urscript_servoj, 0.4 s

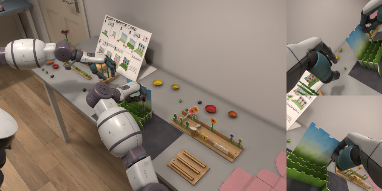R joints 100 4 -66 106 5 -100 59, 746 227 126, 42 -3 -91, 90 17 41, 0, tips 28 76 140, 30 90 156, 8 54 93. L joints 68 95 -34 113 95 -28 -2, 708 484 148, 36 -14 -92, -86 33 -38, 26, tips 22 -34 153, 30 -81 155, 5 -81 154. Torso joints 289. Base. Camera 322 -577 922, 37 67 -64, 85 -52 -4
servoj([1.7404, 0.0621, -1.1597, 1.8564, 0.0945, -1.7465, 1.0303]) # right
rq_move(255) # right
set_thumb([0.028, 0.076, 0.140]) # right
set_index([0.030, 0.090, 0.156]) # right
set_middle([0.008, 0.054, 0.093]) # right
servoj([1.1950, 1.6596, -0.5964, 1.9716, 1.6575, -0.4824, -0.0310]) # left
rq_move(199) # left
set_thumb([0.022, -0.034, 0.153]) # left
set_index([0.030, -0.081, 0.155]) # left
set_middle([0.005, -0.081, 0.154]) # left
set_torso([0.289])
set_base([0.000, 0.000, 0.0000])

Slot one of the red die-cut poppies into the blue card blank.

servoj([1.7287, 0.0634, -1.1664, 1.8437, 0.0830, -1.7275, 1.0327]) # right
set_thumb([0.029, 0.080, 0.138]) # right
set_index([0.030, 0.087, 0.155]) # right
set_base([0.000, 0.000, 0.0001])
